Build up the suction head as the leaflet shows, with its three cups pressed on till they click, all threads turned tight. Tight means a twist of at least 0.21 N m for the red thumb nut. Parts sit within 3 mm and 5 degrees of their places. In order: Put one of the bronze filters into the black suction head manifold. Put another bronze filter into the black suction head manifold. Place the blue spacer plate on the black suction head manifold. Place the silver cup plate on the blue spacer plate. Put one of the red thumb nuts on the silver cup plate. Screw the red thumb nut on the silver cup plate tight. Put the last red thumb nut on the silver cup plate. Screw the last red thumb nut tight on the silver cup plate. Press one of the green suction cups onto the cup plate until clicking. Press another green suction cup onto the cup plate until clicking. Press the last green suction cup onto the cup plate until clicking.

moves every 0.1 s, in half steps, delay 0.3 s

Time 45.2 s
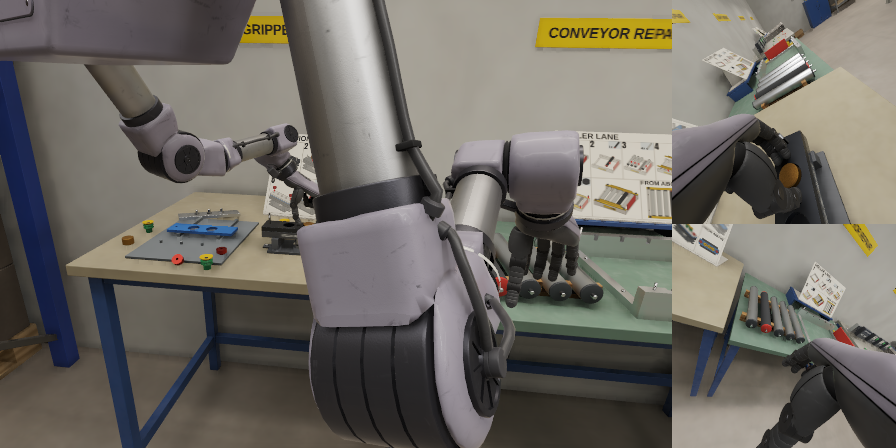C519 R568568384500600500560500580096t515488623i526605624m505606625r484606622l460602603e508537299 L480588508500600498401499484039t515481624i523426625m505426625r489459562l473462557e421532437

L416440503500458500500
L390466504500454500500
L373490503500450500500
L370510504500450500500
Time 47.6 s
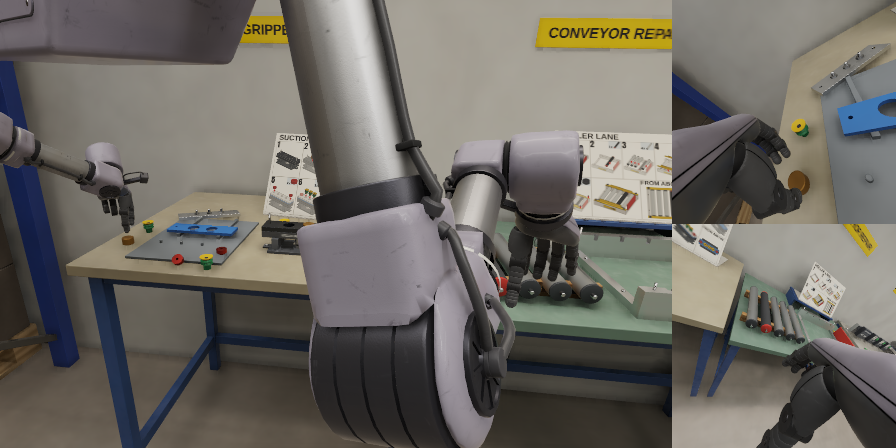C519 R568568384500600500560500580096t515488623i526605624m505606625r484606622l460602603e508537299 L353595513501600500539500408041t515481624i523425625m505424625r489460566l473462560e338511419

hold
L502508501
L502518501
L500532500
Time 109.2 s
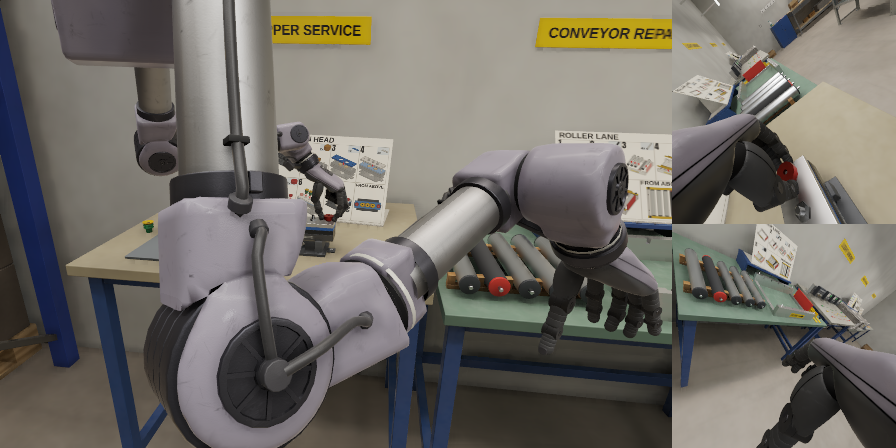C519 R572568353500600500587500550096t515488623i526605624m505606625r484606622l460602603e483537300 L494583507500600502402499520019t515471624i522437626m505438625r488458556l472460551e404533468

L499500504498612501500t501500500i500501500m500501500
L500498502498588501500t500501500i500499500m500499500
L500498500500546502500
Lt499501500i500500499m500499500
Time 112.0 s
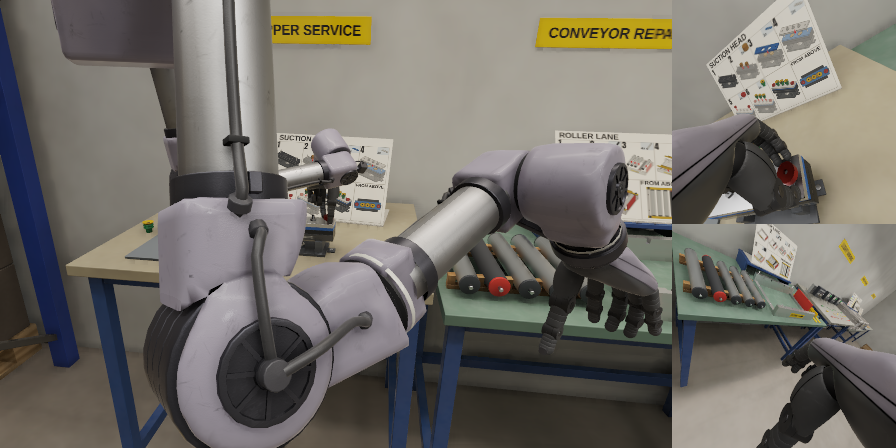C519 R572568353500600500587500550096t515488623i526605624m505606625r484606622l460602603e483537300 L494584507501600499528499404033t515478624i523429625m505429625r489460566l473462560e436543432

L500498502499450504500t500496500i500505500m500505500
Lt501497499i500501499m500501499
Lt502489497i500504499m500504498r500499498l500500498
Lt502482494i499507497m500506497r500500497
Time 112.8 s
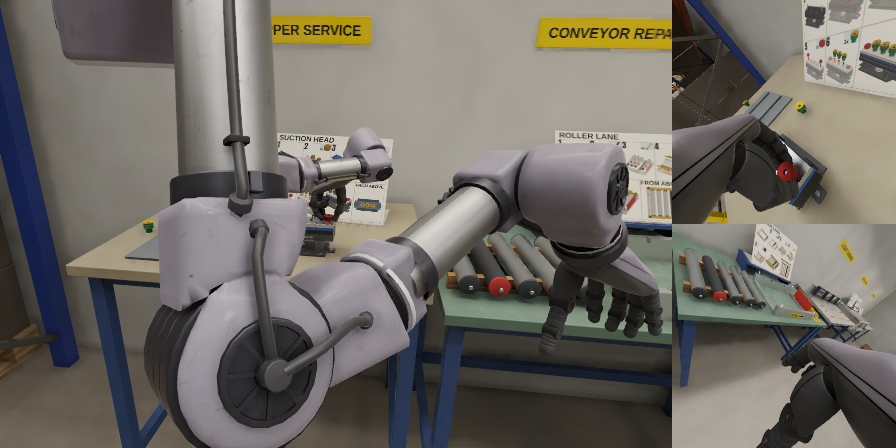C519 R572567353500600500587500550096t515488623i526605624m505606625r484606622l460602603e483537300 L494583507500600500590500456020t515471624i522436625m505437625r489460564l473462558e454538444

L498500501500610498500t502482494i499510497m500507497r500500497l500500498
L498500501502612499500t502480494i499511497m500508497l500500498
L500498500502610499500t502479493m500508497r500499497l500499498
L500498500500612498500l500499498
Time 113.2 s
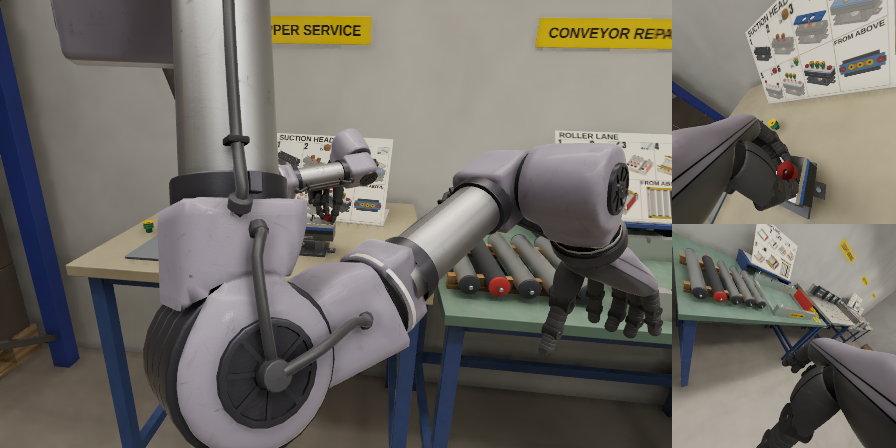C519 R572568353500600500587500550096t515488623i526605624m505606625r484606622l460602603e483537300 L494583507500600499549499413020t515471624i522435625m505437625r489460561l473462556e442542434

L500498502500612498500l500499498
L500498502500610498500i499512496r500499499
L500498502499610498500
L500498502499610498500r500499499l500499499
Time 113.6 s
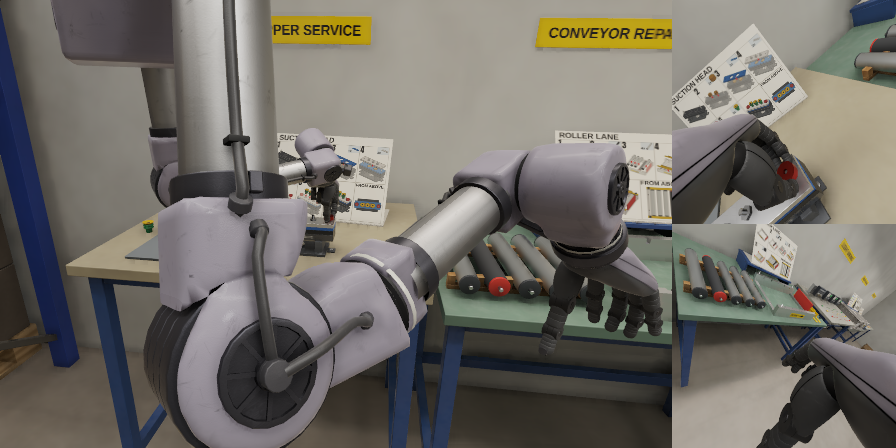C519 R572568353500600500587500550096t515488623i526605624m505606625r484606622l460602603e483537299 L494583507499600500459499409019t515470624i522435625m505437625r488459557l473461553e418544436

L500498500499610498500
L500498500498610500500
L500498502498612500500
L500498500496610499500
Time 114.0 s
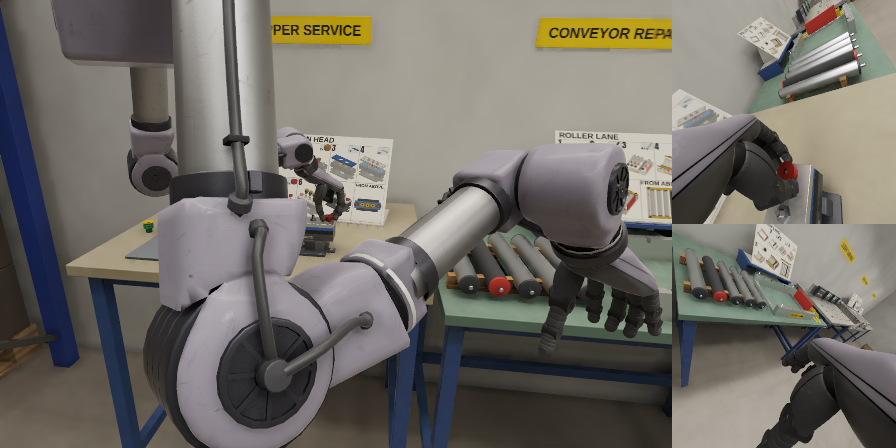C519 R572568353500600500587500550096t515488623i526605624m505606625r484606622l460602603e483537299 L493583507499600501409499458019t515471624i522436625m505437625r488458556l472461551e405540452

L500498502496614499500
L500498502498612500500
L500498500498612501500t500489497i500507498m500505498
L500498500498610501500t500499500i500501500m500501500
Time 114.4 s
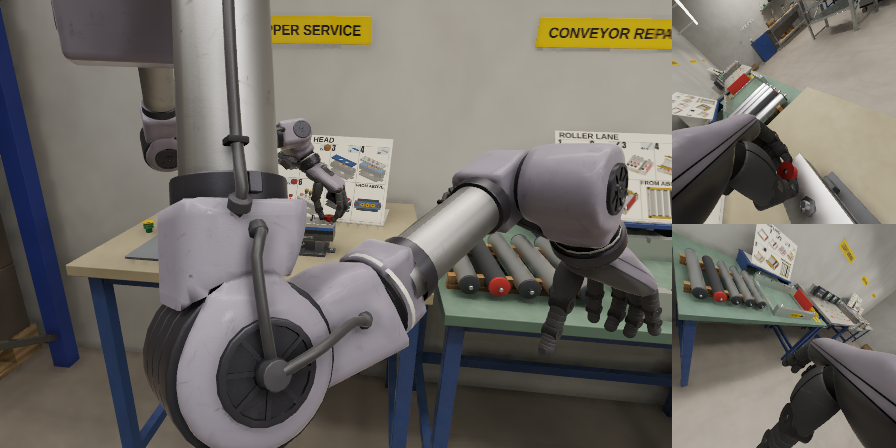C519 R572568353500600500587500550096t515488623i526605624m505606625r484606622l460602603e483537300 L493584507499600501407499538019t515470624i522436625m505437625r488458556l472460551e407532471

L500498500498592501500t500501500i500499500m500499500
L500496500498548501500t500501500
L498498500499516504500t500501500m500499500
Li500499500m500499500
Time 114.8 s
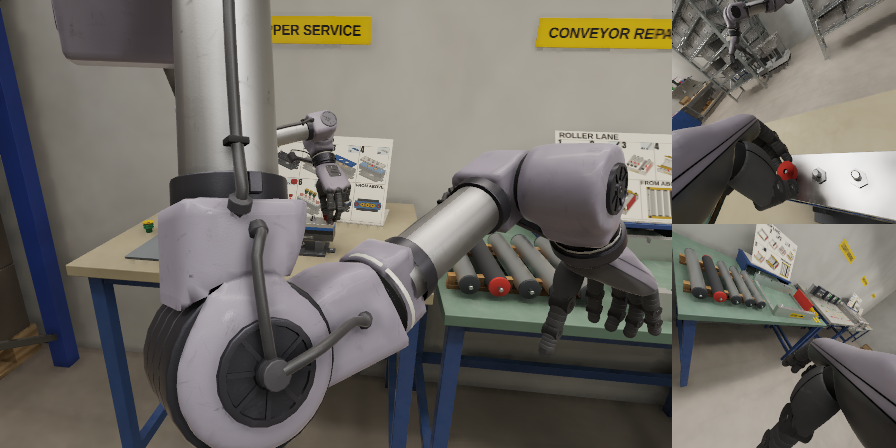C519 R572567353500600500587500550096t515488623i526605624m505606625r484606622l460602603e483537300 L493583507501600500472500596021t515471624i522434626m505436625r488458556l472460551e434531477

Lt500504500i500496500m500496500
Lt500506500i501494500m500493500r500501504l500501504
L500500500500476500500t500505500i500496500m500493500r500502506
L500500500500432500500t500502500m500497500r500502507l500501505
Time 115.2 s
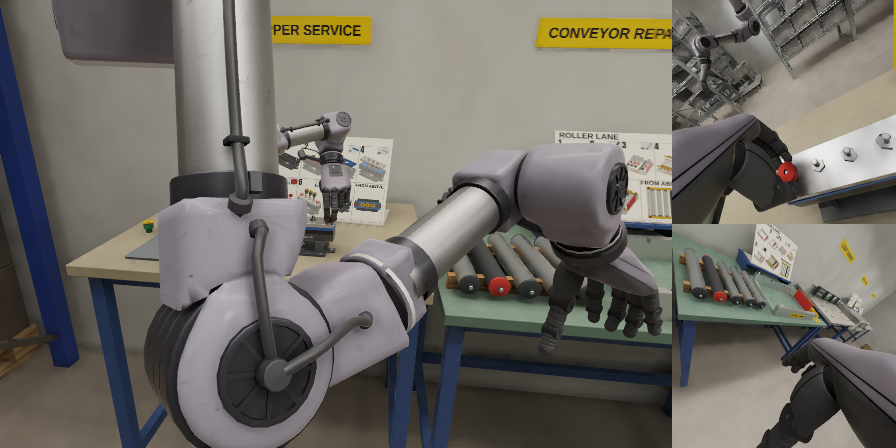C519 R572568353500600500587500550096t515488623i526605624m505606625r484606622l460602603e483537300 L493583507500600500485500599024t515473625i522433625m505435625r488458556l472460551e437530476

L498500500500400500500r500501506l500501504
L499500498500388500500l500501504
L500500498499388498500
L500500498499390496500r500500501
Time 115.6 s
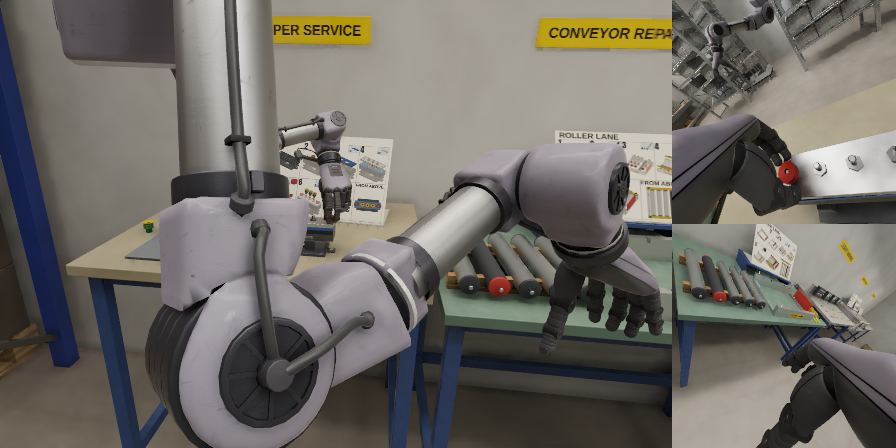C519 R572567353500600500587500550096t515488623i526605624m505606625r484606622l460602603e483537300 L493583507499600500464499593035t515478625i523428626m505428625r489460562l473461555e430531477

L500500498500386498500l500500501
L501500496500390498500
L503498497501390496500
L502498499502388499500
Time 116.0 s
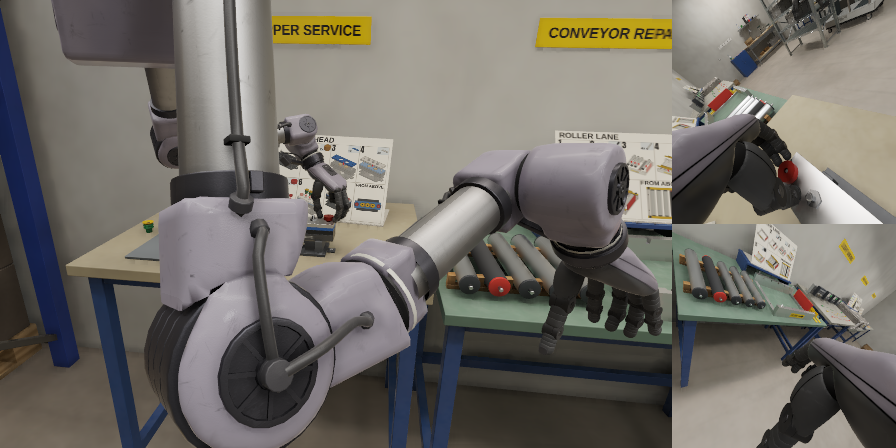C519 R572568354500600501587500550096t515488623i526605624m505606625r484606622l460602603e483537299 L493583507498600500404498527034t515478625i523428626m505429625r489460565l473462559e404533468

L502500500502388500500
L502500500502390500500
L502500500502390500500
L502500499502388500500
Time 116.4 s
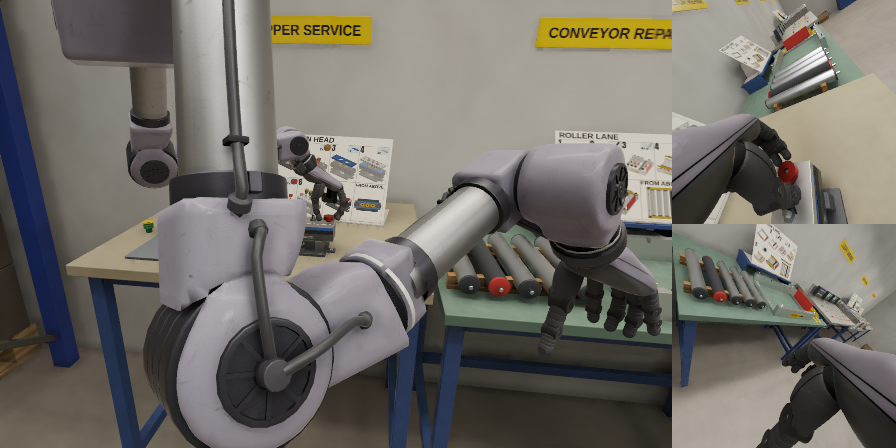C519 R572568353500600500587500550096t515488623i526605624m505606625r484606622l460602603e483537300 L493583507499600499414499448034t515478625i523428626m505429625r489460566l473462560e408542447

L504500499501386502500
L502498500501388502500
L502498500501388502500t500496500i500504500m500503500
L502500500501386502500t500494500i499506500m500505500
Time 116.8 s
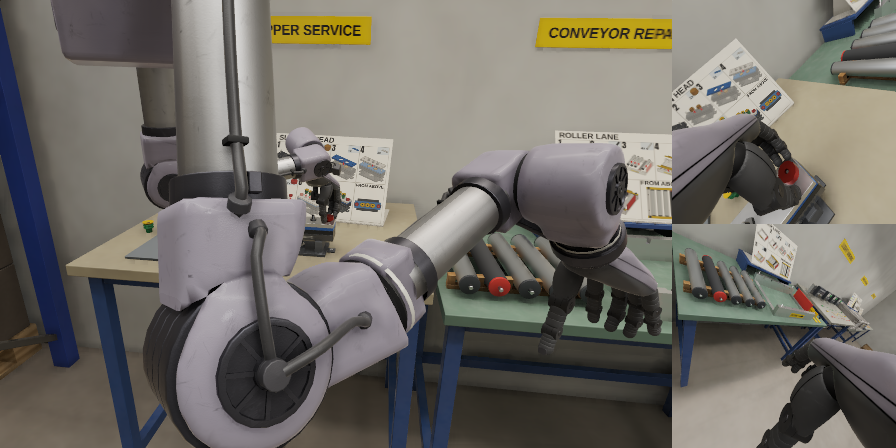C519 R572568353500600500587500550096t515488623i526605624m505606625r484606622l460602603e483537300 L493583507501600499479499402034t515478625i523428626m505429625r489460566l473462560e427544432

L502500500501388502500
L500498502500388502500t500495500i499506500m500505500
L500498502499412504500t500495500i499506500m500505500
L500498500499456504500t500500499i500501500m500505500
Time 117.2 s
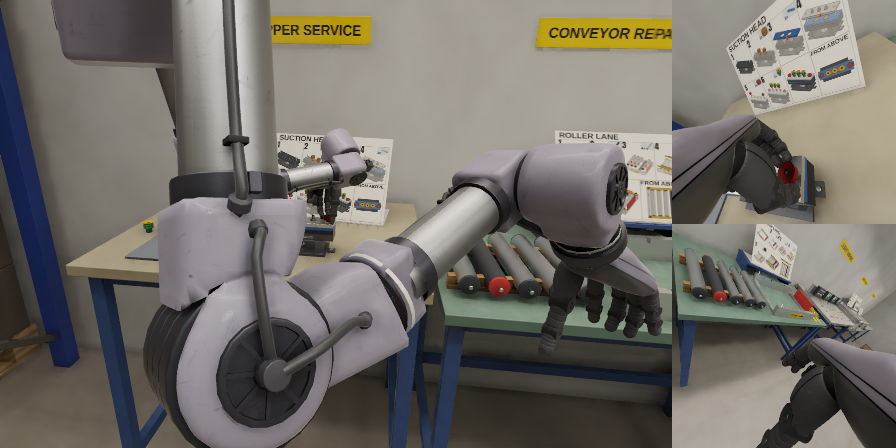C519 R572568353500600500587500550096t515488623i526605624m505606625r484606622l460602603e483537300 L494584507501600500557499418026t515474625i522433626m505432625r489460566l473462560e446541437

Lt501495499i500503499m500501500
Lt502487496i499507497m500505497r500499498l500500498
Lt502478493i499511496m500507496r500500497
L500500500500524500500t503470488i499516494m500512494r500500497l500500497
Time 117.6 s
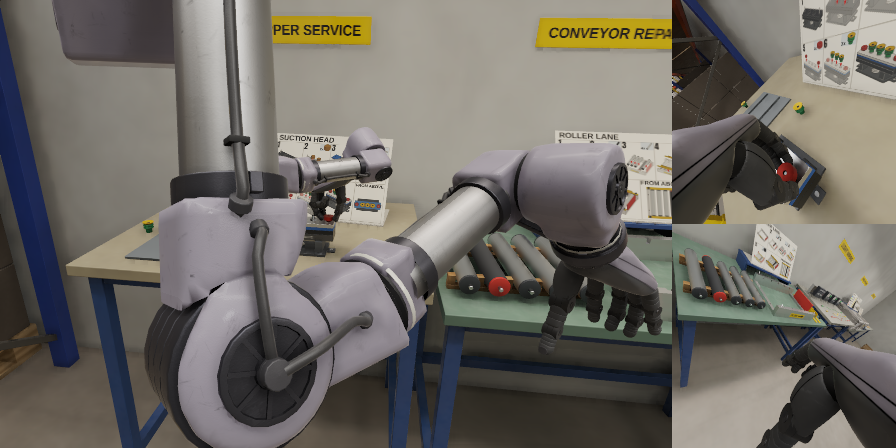C519 R572568354500600500587500550096t515488623i526605624m505606625r484606622l460602603e483537300 L493583507500600500590500456022t514473625i522435626m505436626r489460566l473462560e454538443

L500498500500566500500t504465485i498519493m500514493r500500497
L500498500500596498500t504473490i499516495m500511496r500500497l500500498
L500498500500608498500t505472489m500511495r500500497l500500498
L500498502502606500500t505469487i498518493m500513494r500499497l500500498
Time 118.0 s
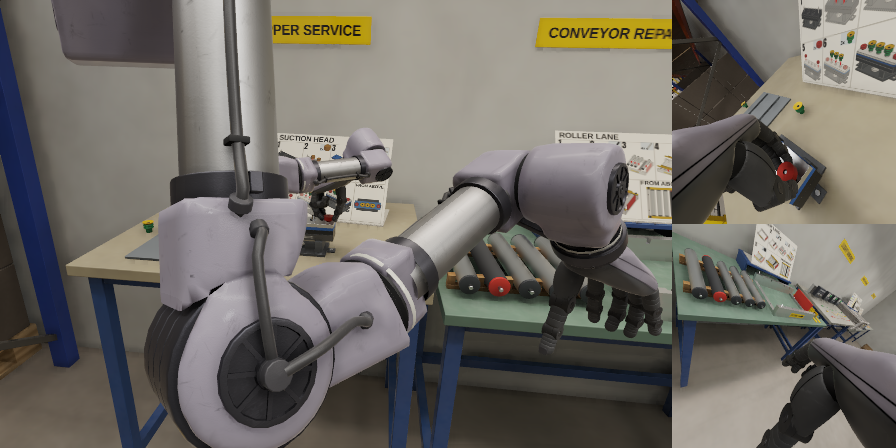C519 R572567353500600500587500550096t515488623i526605624m505606625r484606622l460602603e483537300 L494583507500600500583500444018t514470624i522436625m505437624r489460563l473462557e450540440

L500498502502608499500t505466484i498520492m500514493r500499497l500500498
L500498502500608498500t505465485l500499498
L498498501500606498500r500499498l500499498
L500498502500608498500l500499498
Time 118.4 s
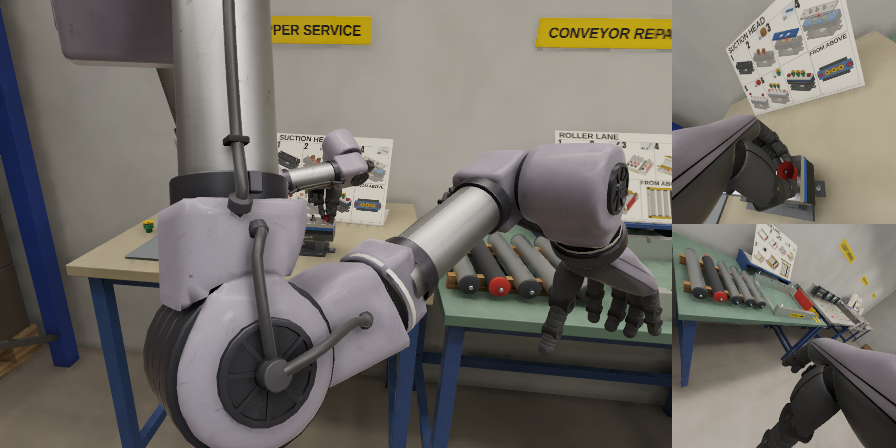C519 R572568353500600500587500550096t515488623i526605624m505606625r484606622l460602603e483537300 L494583507499600499529500404018t514470624i522436625m505437624r489460559l473462555e438543433

L500498502500608498500
L500498502500608498500
L500498500499606498500m500513494r500499499l500499499
L500498500499610498500
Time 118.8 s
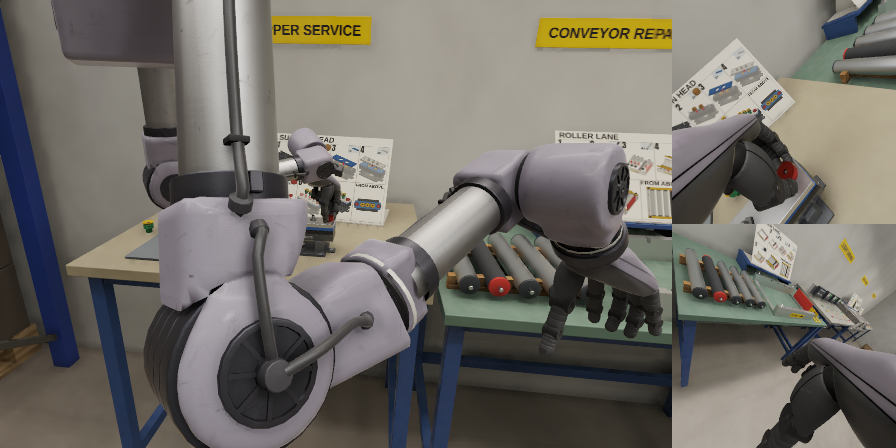C519 R572568353500600500587500550096t515488623i526605624m505606625r484606622l460602603e483537299 L494584507499600500443499418018t514470624i522436625m505438624r488458556l473461552e413543440

L500498500498608500500
L500496500498594500500
L500496500497572497500
L500496500497558497500
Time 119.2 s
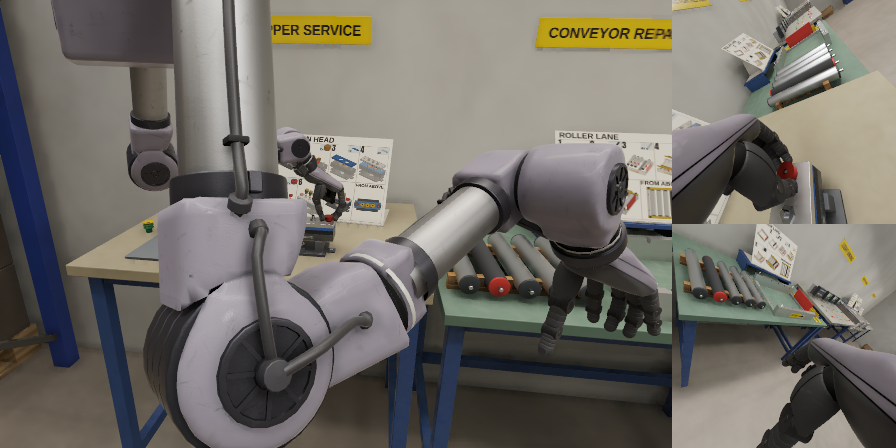C519 R572568354500600500587500550096t515488623i526605624m505606625r484606622l460602603e483537300 L493584507499600501403499474018t514470624i522436625m505438624r488457556l472460551e403538456

L500496500498552500500t504472489i499517494m500510496
L500498500500552500500t504474490l500499500
L500498500498550500500t503471488i498518494m500511495
L500498500498550501500t503467486i498520493m500512495
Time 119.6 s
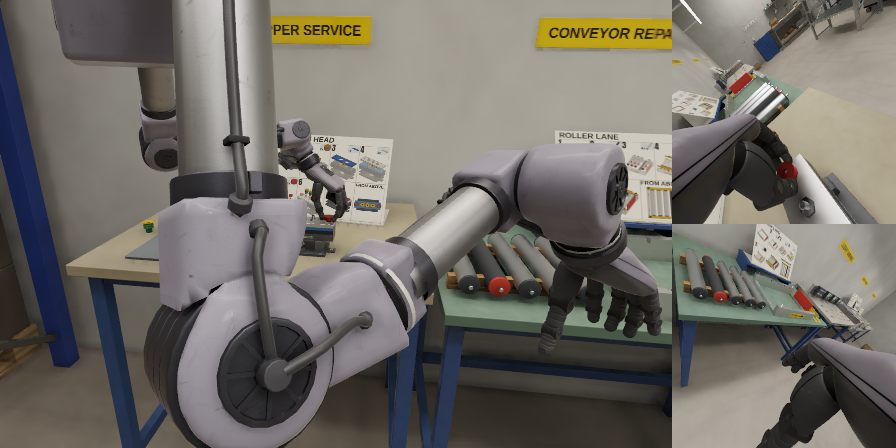C519 R572568353500600500587500550096t515488623i526605624m505606625r484606622l460602603e483537300 L493584507500600501406500535018t515470624i522436625m505438624r488457555l472460551e406532472

L500498498500550502500t502466485i498521492m500513494
L499498498500550500500i498522492
L499498498500550500500t500466485
L499498498500552502500
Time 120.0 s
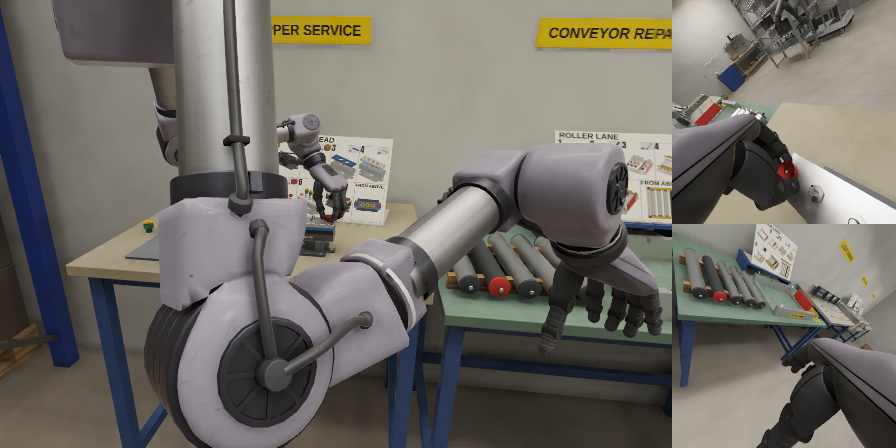C519 R572568354500600500587500550096t515488623i526605624m505606625r484606622l460602603e483537300 L493583507500600500426500567018t518469624i522435626m505438624r488457555l472459551e416531476

L499498498500550502500
L499498498500544502500
L498498500500530500500
L498498500500520500500
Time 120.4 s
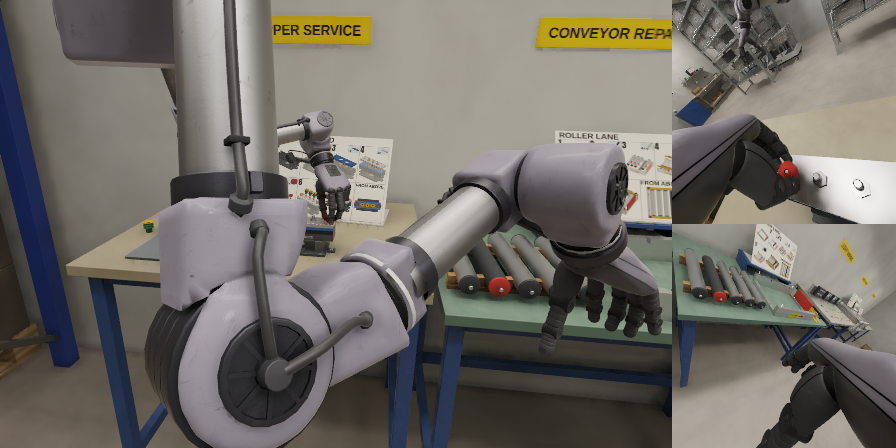C519 R572568354500600500587500550096t515488623i526605624m505606625r484606622l460602603e483537300 L493583507500600500451500587017t518470624i522436626m505438624r488457555l472459551e425531477

L497498497500518502500t498466485
L497498497501518502500
L496498499501518502500
L496498499500514502500t497467485
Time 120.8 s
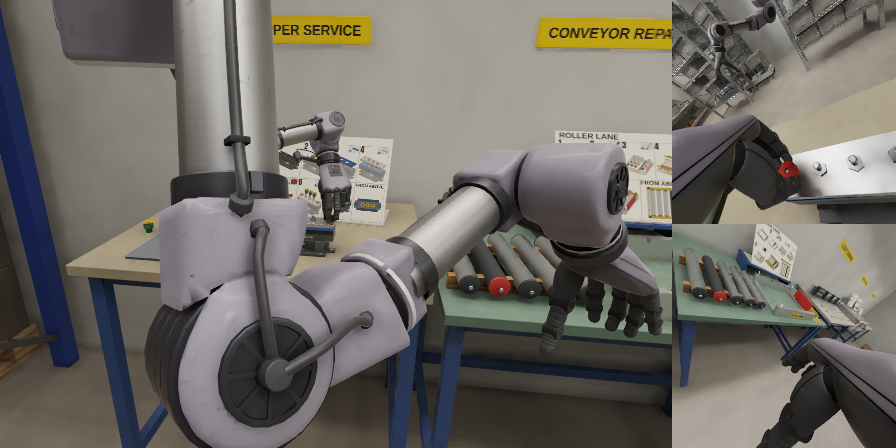C519 R572567354500600500587500550096t515488623i526605624m505606625r484606622l460602603e483537300 L494583507501600500474501597017t519469624i522436626m505439624r488457555l472459551e434531477

hold
hold
L498500500500500500500t496467485
hold
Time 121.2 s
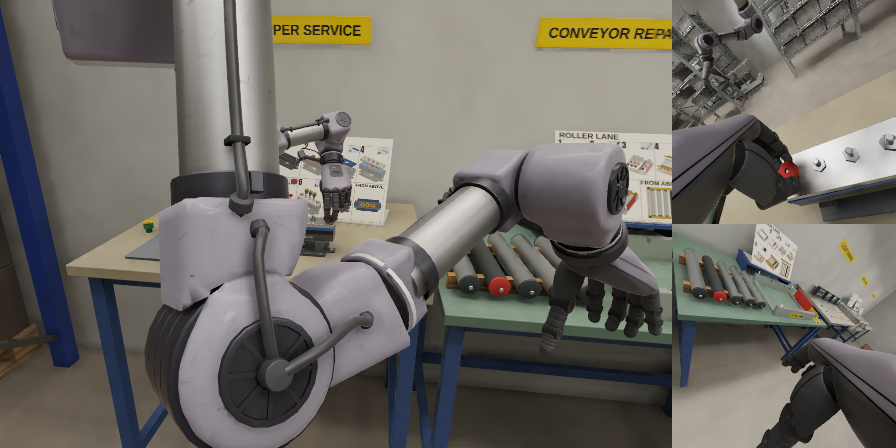C519 R572567353500600500587500550096t515488623i526605624m505606625r484606622l460602603e483537300 L494583507500600500484500599017t519470624i522436626m505439624r488457555l472459551e437530476

hold
hold
L500500500500500500500
Lt496467485m500511495
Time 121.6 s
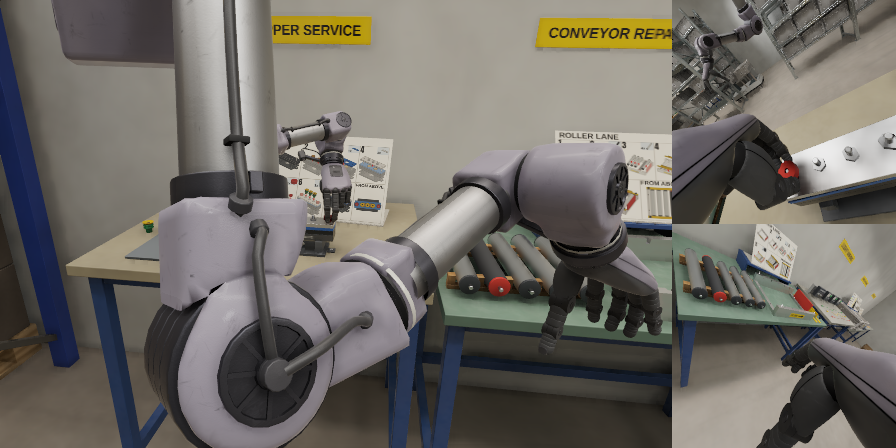C519 R572568354500600500587500550096t515488623i526605624m505606625r484606622l460602603e483537300 L494583507500600499484501599017t518469624i522435626m505439624r488457555l472459551e437530477

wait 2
L500500498500500500500t498469487i498521492
L499498498502494500500t497484495i499510497m500506498
L497498497502486500500t501500500i500500501m500500501
L497498497500488500500i500499500m500499500
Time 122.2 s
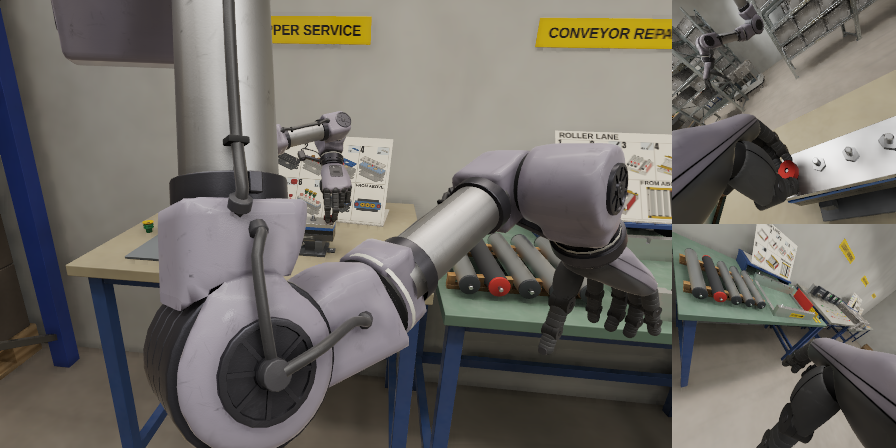C519 R572568354500600500587500550096t515488623i526605624m505606625r484606622l460602603e483537300 L494583507500600499482501598017t517469624i522435626m505439624r488457555l472459551e437530477

Lt500500499
L496500499t500499499i500499499m500499499
Lt500500499i500498499m500499499
Lt500504500i500495500m500495500r500500501l500501501
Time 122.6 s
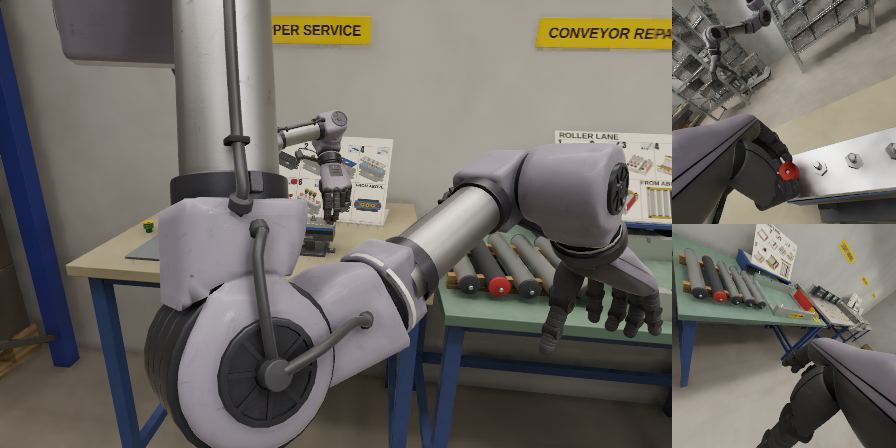C519 R572568353500600500587500550096t515488623i526605624m505606625r484606622l460602603e483537300 L494583507500600500475500597022t517473625i522434626m505437625r488457555l472459551e433531477

Lt499507500i501493500m500491500r500501505l500501504
Li500495500m500491500l501503505
Lt499503500i500498500m500496500r500501505l501502506
Lr500501505
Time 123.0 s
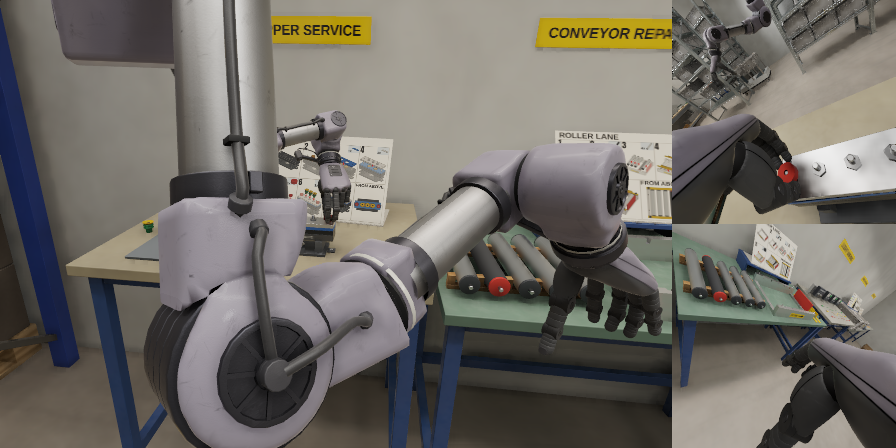C519 R572568353500600500587500550096t515488623i526605624m505606625r484606622l460602603e483537300 L493583507500600500475500597028t517475624i522430626m505433625r488457556l472460551e433531477

Lr500501505l500500503
L500498500r500501504
L500490500
L500480500
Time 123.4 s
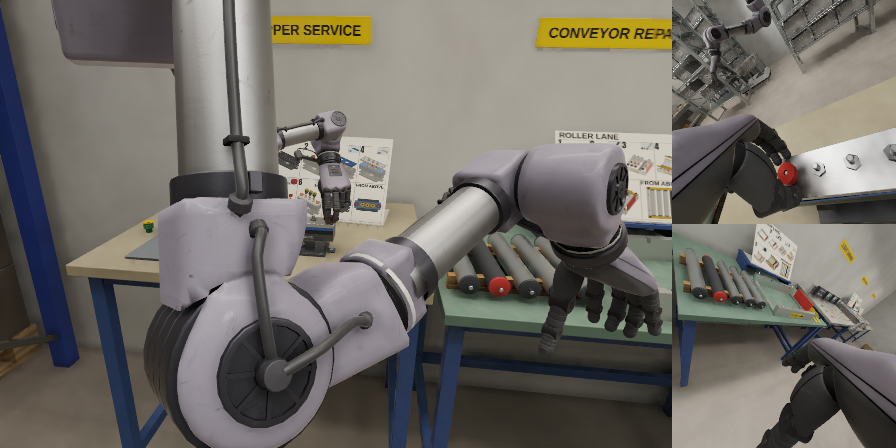C519 R572568353500600500587500550096t515488623i526605624m505606625r484606622l460602603e483537300 L493583507500600500475500597037t516479624i523427626m505427625r489459563l473462558e433531477

L500460500
L500442500
L500432502t499500500
L500436502
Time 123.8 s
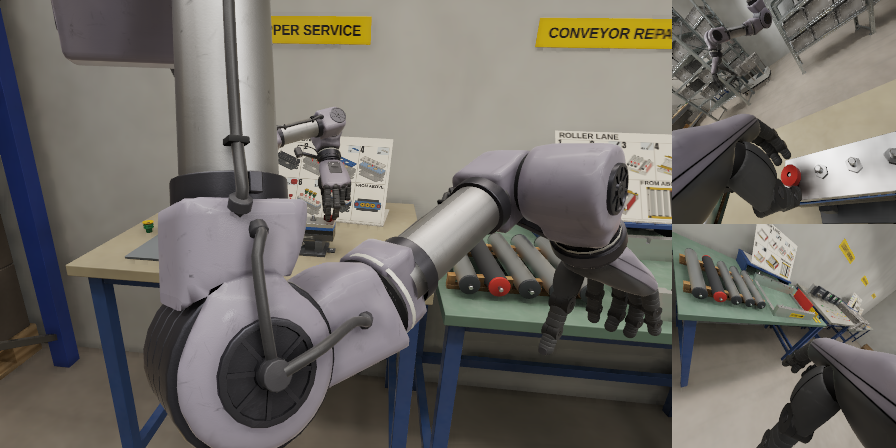C519 R572568353500600500587500550096t515488623i526605624m505606625r484606622l460602603e483537300 L493578507500600500475500597037t516479624i523427626m505427625r489460566l473462559e432530478

L500454500
L500470500
L500486498
L500496500
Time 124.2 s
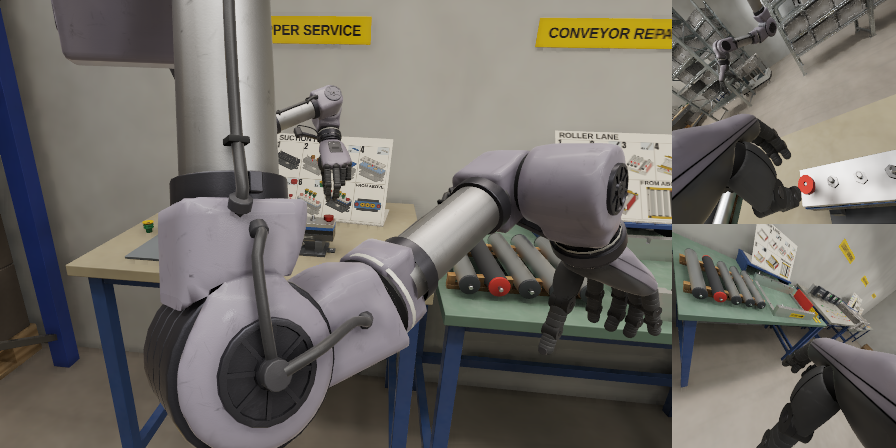C519 R572568354500600500587500550096t515488623i526605624m505606625r484606622l460602603e483537300 L493566507500600500475500597037t515479624i523427626m505427625r489460566l473462559e429527482

hold
hold
B499499505
B495495518
B490489536
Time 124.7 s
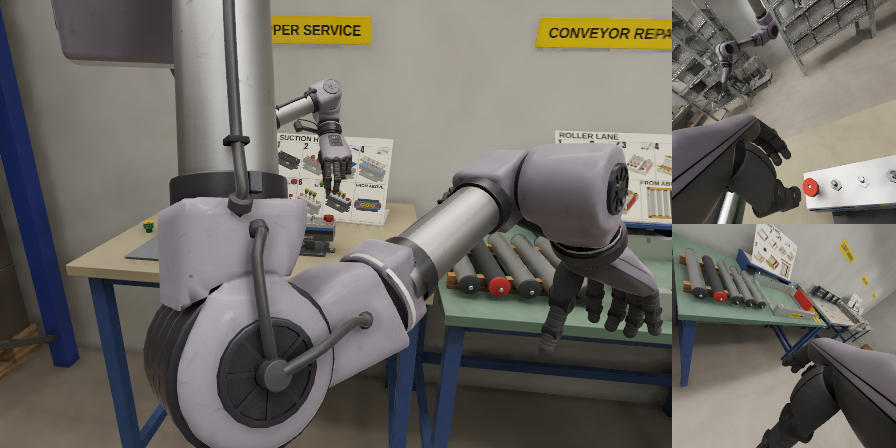C519 R572568353500600500587500550096t515488623i526605624m505606625r484606622l460602603e483537300 L493564507500600500475500597037t515479624i523427626m505427625r489460566l473462559e429527483

B486484552
B484481561
B484481560
B485483554
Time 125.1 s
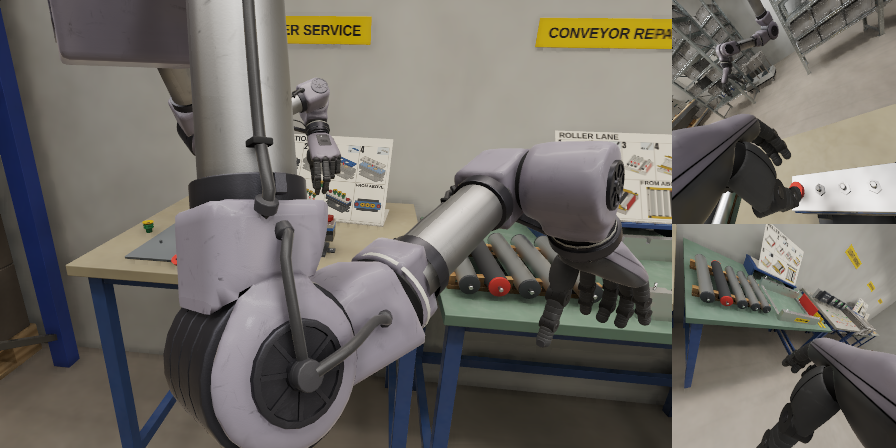C519 R572568361500600500581500558096t515488623i526605624m505606625r484606622l460602603e489537299 L479564506500600500466500594037t515479624i523427626m505427625r489460566l473462559e418527476

B489488539
B495493521
hold
hold
